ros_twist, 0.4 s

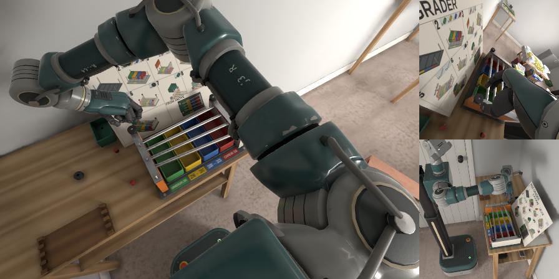R 538 -4 180, 0 0 -100, -9 -100 0, 36, tips 15 21 124, 24 72 125, 7 72 125, -9 40 66, -21 39 60. Base. Head -32 59. Camera 112 -38 629, 44 -28 -85, -53 -85 0

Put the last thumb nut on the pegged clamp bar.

twist: {linear: {x: 0.000, y: -0.003, z: 0.000}, angular: {x: 0.01, y: 0.00, z: 0.00}}
gripper: {position: 0.036}
thumb: {thumb_x: 0.000, thumb_y: 0.000, thumb_z: 0.000}
index: {index_x: 0.000, index_y: 0.000, index_z: 0.000}
middle: {middle_x: 0.000, middle_y: 0.000, middle_z: 0.000}
ring: {ring_x: 0.000, ring_y: 0.000, ring_z: 0.000}
little: {little_x: 0.000, little_y: 0.000, little_z: 0.000}
cmd_vel: {linear: {x: -0.041, y: 0.095}, angular: {z: 0.001}}
head: {pan: 0.00, tilt: 0.00}
